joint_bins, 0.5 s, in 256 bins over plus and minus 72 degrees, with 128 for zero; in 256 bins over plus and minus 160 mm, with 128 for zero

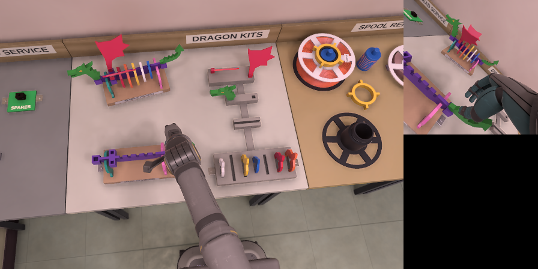R joints -60 12 -41 108 -2 28 23, 501 170 156, -2 7 -100, 100 2 -2, 20, tips 13 23 104, 18 55 106, 4 54 105. Torso joints 503. Base. Camera 213 139 981, 35 -6 -93, -11 -99 3

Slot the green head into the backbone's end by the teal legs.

185 140 149 114 205 138 49 66 128 129 128 128 128 128 128 128 128 128 128 128 128
